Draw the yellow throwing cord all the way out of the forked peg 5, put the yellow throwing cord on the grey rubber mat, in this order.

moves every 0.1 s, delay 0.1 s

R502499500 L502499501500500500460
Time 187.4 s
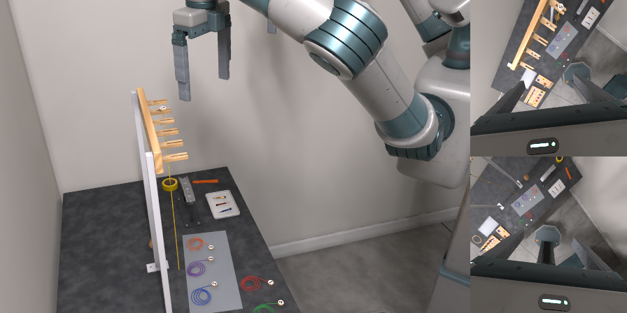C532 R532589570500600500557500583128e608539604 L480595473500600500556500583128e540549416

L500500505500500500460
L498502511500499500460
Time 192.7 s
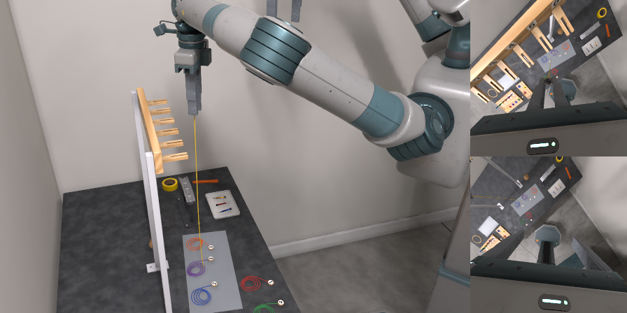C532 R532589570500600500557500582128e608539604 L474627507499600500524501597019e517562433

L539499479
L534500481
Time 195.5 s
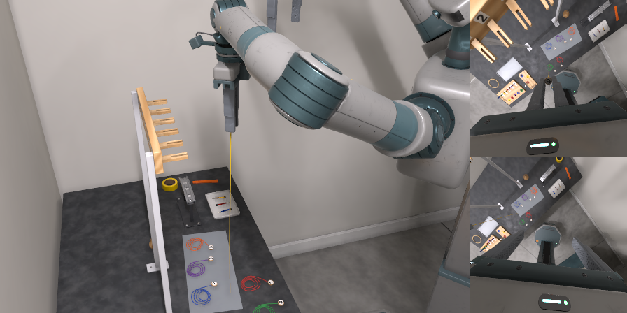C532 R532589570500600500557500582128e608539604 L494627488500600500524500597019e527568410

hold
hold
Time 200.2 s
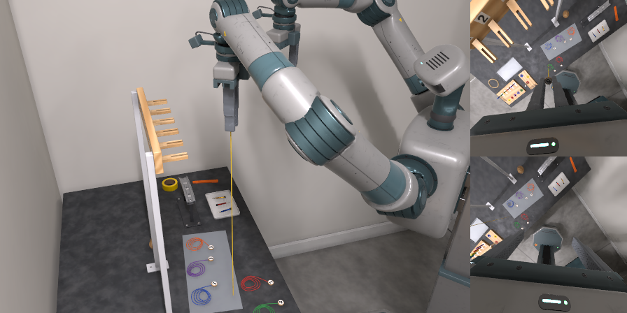C532 R532636570500600500557500582128e608586605 L494627488500600500524500597019e536594422

R502517500e498523498 Le502513511
R502514500e498519498 Le502511510
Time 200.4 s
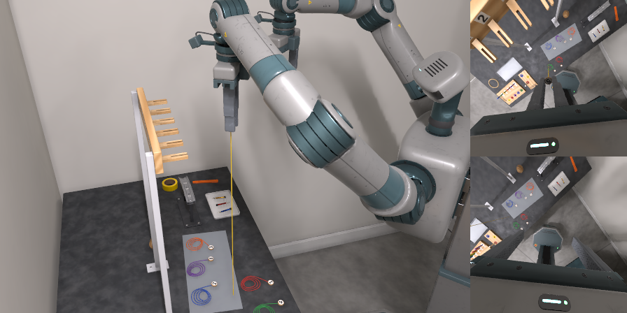C532 R532638570500600500557500583128e608588604 L494627487500600500524500597019e536596423

R502512500e498515499 Le501508508
R502510500e498512500 Le500507507
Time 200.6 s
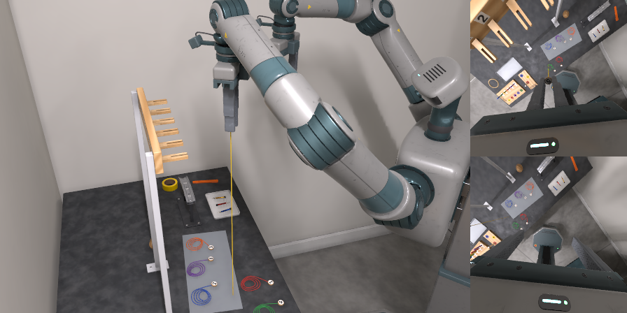C532 R532641570500600500556500583128e608591604 L494627487500600500524500597019e537597425

R502508500e497510500 L502500501
Re497508500
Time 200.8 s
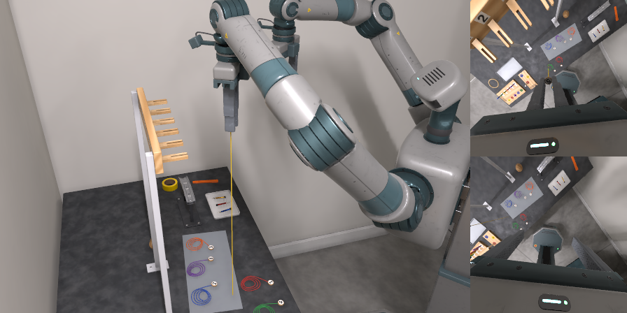C532 R532643570500600500557500583128e608594604 L494627487500600500524500597019e537599426

hold
R502501501
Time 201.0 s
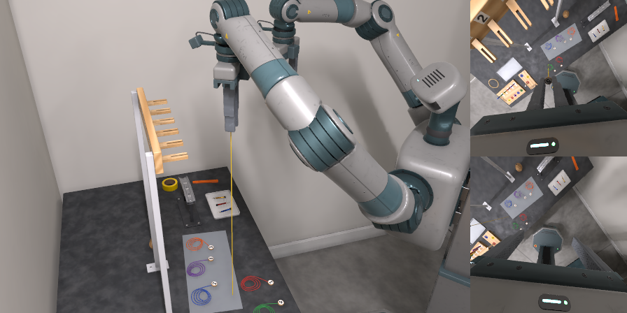C532 R532644570500600500557500582128e608594604 L494627488500600500524500597019e537599426

L502499500
hold
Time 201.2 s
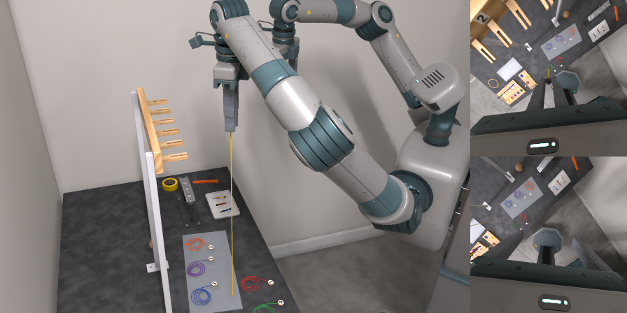C532 R532644570500600500557500582128e608595604 L494627488500600500524500597019e537599426

hold
L501504507
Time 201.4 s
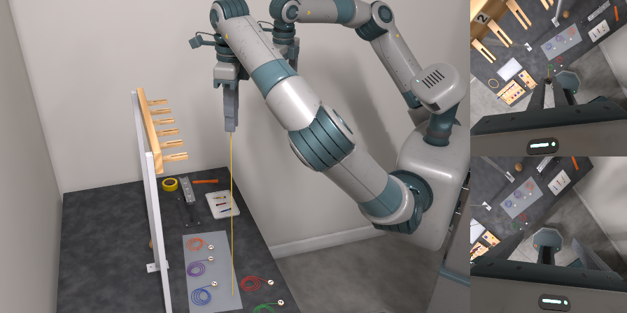C532 R532644570500600500557500582128e608595604 L494627488500600500524500597019e537599426

R502499500 L499511515
L497522529
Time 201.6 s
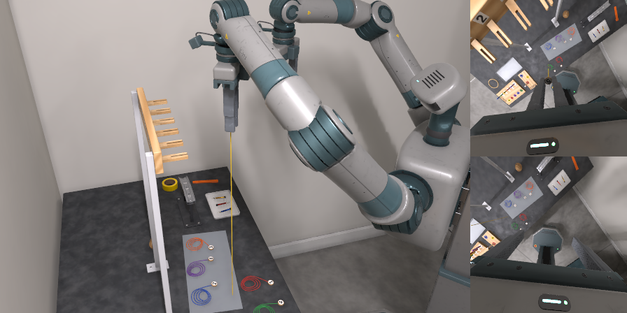C532 R532644570500600500557500582128e608595604 L494629489500600500524500597019e537599427

L495531541
L494538550
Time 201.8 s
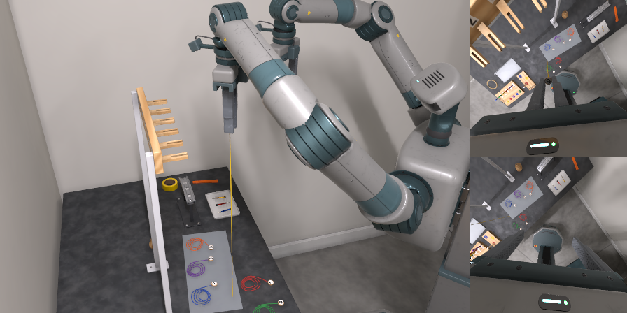C532 R532644570500600500557500582128e608595604 L493632493500600499524501597019e536599428

L493541555
L493543556
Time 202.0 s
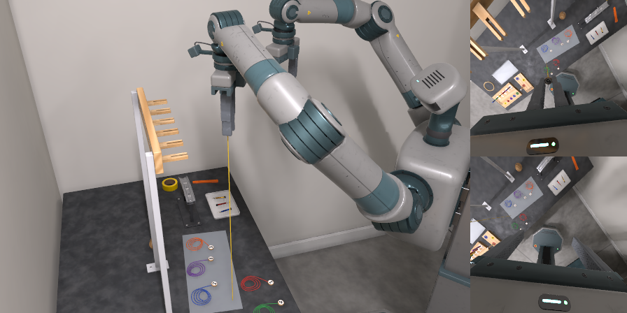C532 R532644570500600500557500582128e608595604 L491640504501600499523501597019e532599435

L493544555e478507536
L494545554e471516535
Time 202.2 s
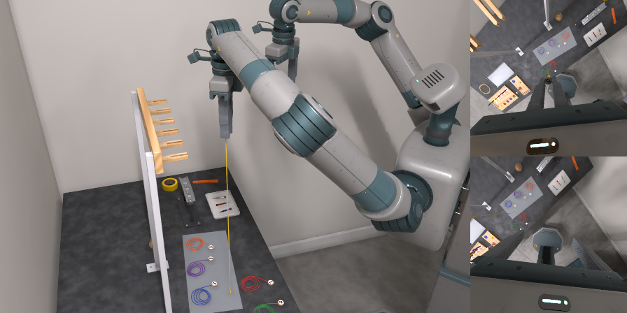C532 R532644570500600500557500582128e608595604 L490648513501600499523501597019e529600441

L494546554e469520536
L493547553e465526537
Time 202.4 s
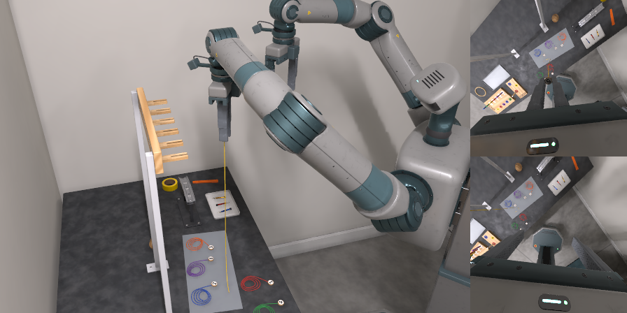C532 R532644570500600500557500582128e608595604 L489656522500600499524501597019e524603447

L493549552e465531537
L494551550e466533537
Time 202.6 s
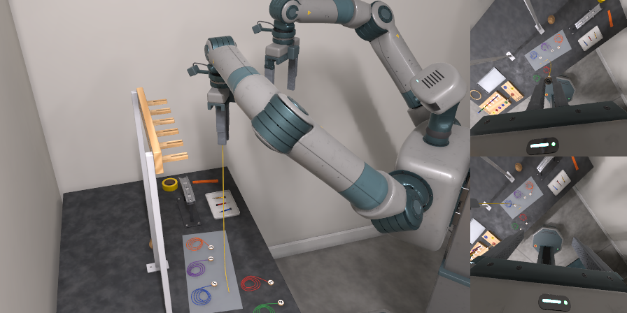C532 R532644570500600500557500582128e608594604 L487664531501600499524501597019e519607454

L494553547e472530537
L494556543e474532535
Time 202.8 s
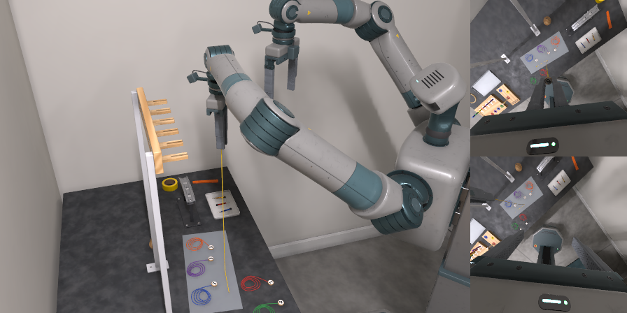C532 R532644570500600500557500582128e608595604 L486671537501600499523501597019e516610457

L494559539e472540532
L494562532e471546526
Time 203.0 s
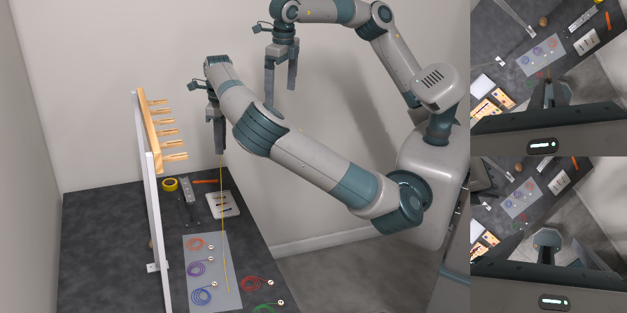C532 R532644570500600500557500582128e608595604 L485683546500600499524501597019e509618465

L493565526e473547521
L493567516e478541514
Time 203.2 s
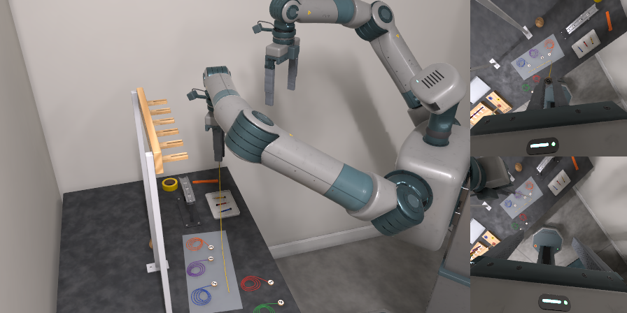C532 R532644570500600500557500582128e608595604 L483694551501600499523501597019e505625469

L495568507501500501500e482537507
L497568497e485533499
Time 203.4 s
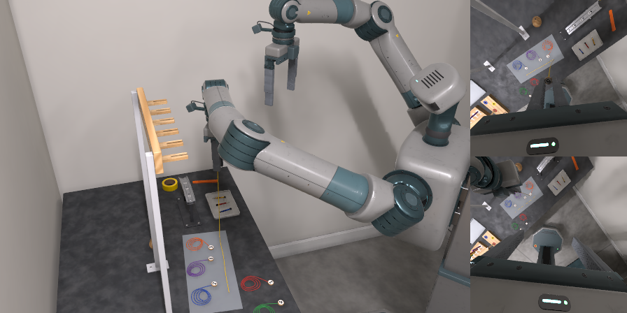C532 R532644570500600500557500583128e608594604 L482705553501600499523501597019e502631471

L499568488e486533492
L500566479e488531484
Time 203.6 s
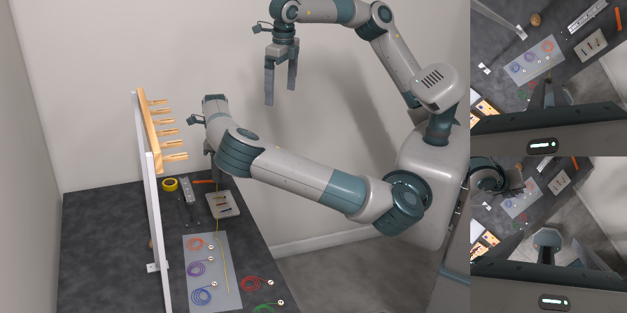C532 R532644570500600500557500582128e608594604 L481717552500600500523500597019e499637469

L502564472e491525482
L504561466e494519480
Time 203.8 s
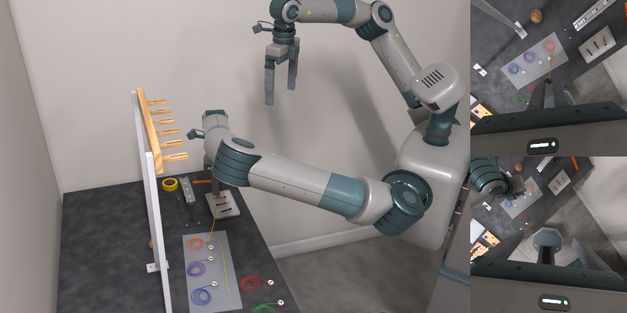C532 R532644570500600500557500582128e608594604 L481728547500600500523500597019e498641466

L506558462e496515477
L508556458e498511478
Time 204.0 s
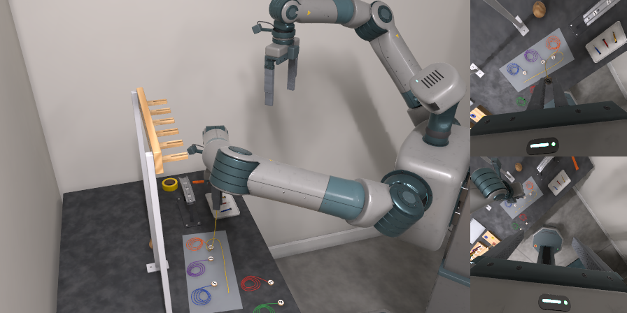C532 R532644570500600500557500582128e608594604 L482738541500600500523500597019e497644462

L508554455e499512475
L509551452e500511473
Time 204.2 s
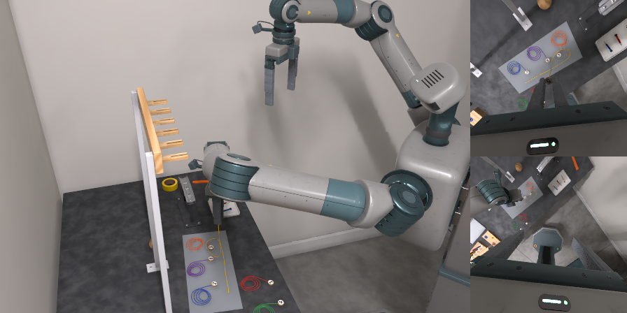C532 R532644570500600500557500582128e608594604 L483748534500600500524500597019e497645458

L509550450e501508475
L510548449e501508479
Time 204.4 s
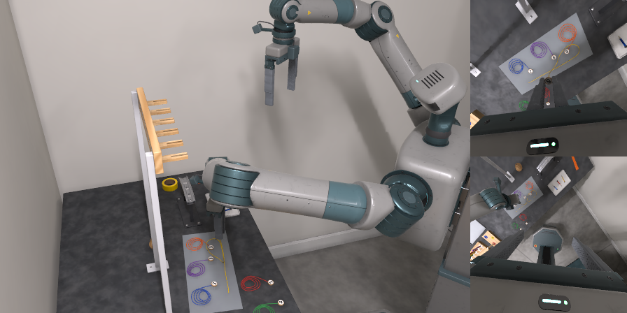C532 R532644570500600500557500582128e608595604 L484755528500600500524500597019e497646455

L510547449e501511478
L511546448e502508479
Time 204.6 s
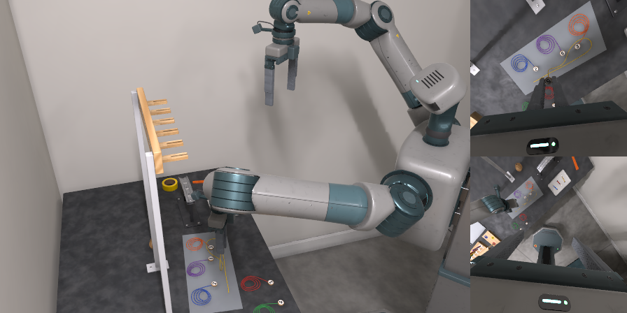C532 R532644570500600500556500583128e608594604 L485763519500600500523500597019e497647451

L510545448e502511477
L510541450e502511480
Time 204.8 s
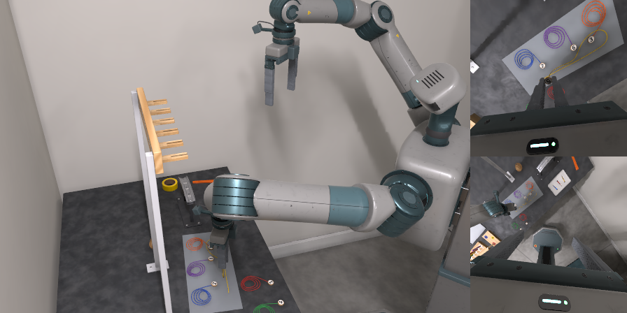C532 R532644570500600500557500582128e608595604 L487773508500600500524500597019e498649445

L509536456e501507487
L507527467e500505494
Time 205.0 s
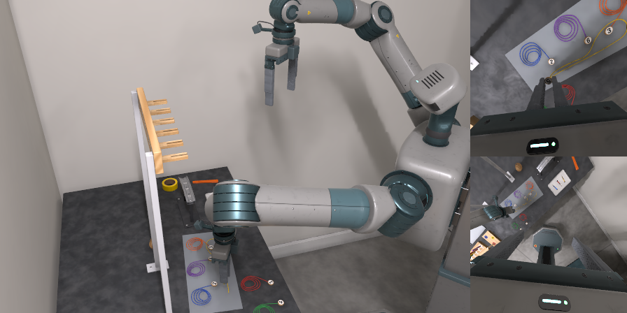C532 R532644570500600500557500582128e608595604 L488780500500600500523500597019e498651441

L505517478
L504508488
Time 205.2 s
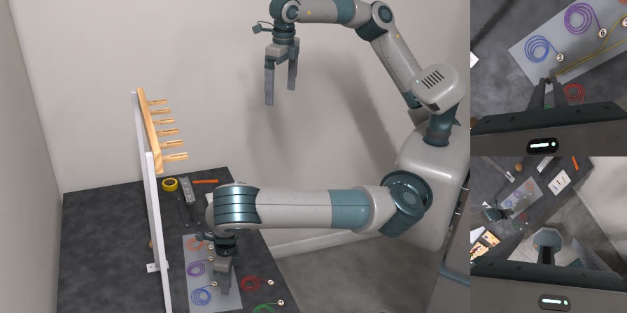C532 R532644569500600500557500583128e608595604 L489783496500600500523500597019e498651441

L502503495
hold
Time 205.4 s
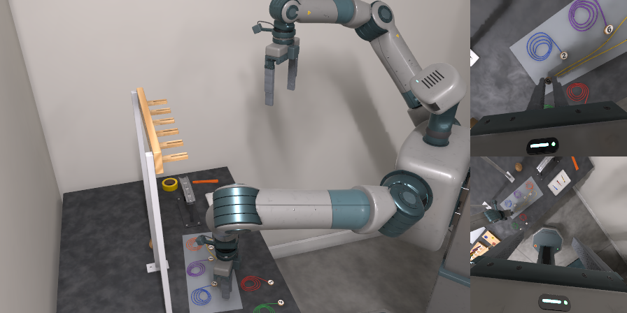C532 R532644570500600500557500582128e608595604 L489785495500600500524500597019e498652440

hold
hold
hold
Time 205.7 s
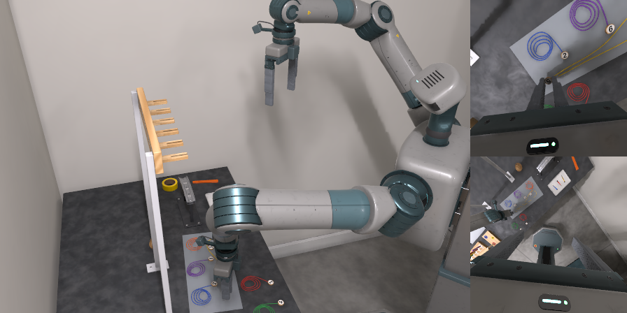C532 R532644570500600500557500582128e608595604 L489785494500600500523500597019e498652440

hold
hold
L500499502
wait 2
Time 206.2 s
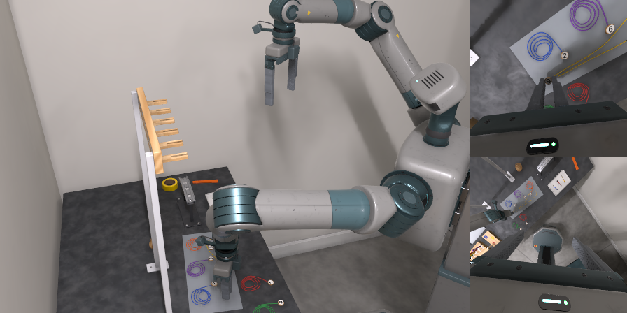C532 R532644570500600500557500582128e608595604 L489785495500600500523500597019e498652441

hold
hold
L502506496
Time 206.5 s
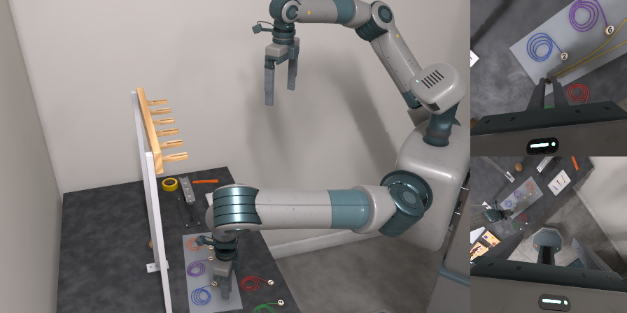C532 R532644570500600500557500582128e608595604 L489785495500600500523500597019e498652441

L503512492
L503515491
